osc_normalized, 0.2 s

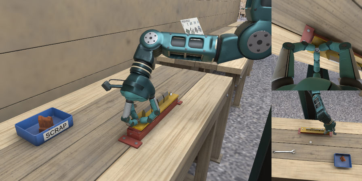R 371 31 48, -1 -1 -100, -46 -89 1, 13, tips 0 -14 136, 13 8 135, -13 7 135. Base. Camera 302 563 389, 13 -91 -40, -99 -15 1

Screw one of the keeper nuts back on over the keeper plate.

[0.000, 0.000, 0.000, 0.002, 0.008, -0.617, 0.86, 0.000, -0.006, 0.001, 0.007, 0.000, 0.007, -0.013, 0.006, 0.007, 0.000, 0.000, 0.000]
